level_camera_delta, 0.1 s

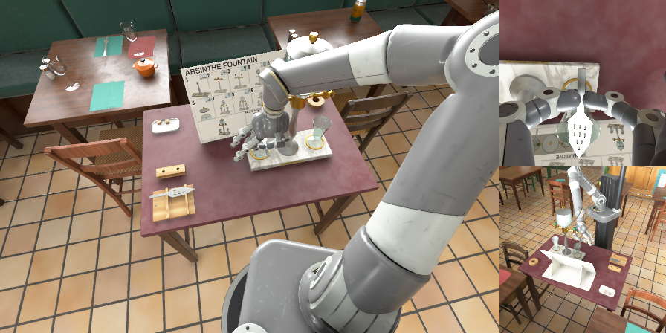R 55 677 481, -6 100 -1, -98 -6 -20, 1, tips 0 -15 158, 30 107 170, 0 10 159, -30 107 169. Base. Camera 1584, 0 86 51, 100 0 0

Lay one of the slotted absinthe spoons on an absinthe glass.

R501507501501501500499t500503499i500500500m500497498r500500500 B500500500
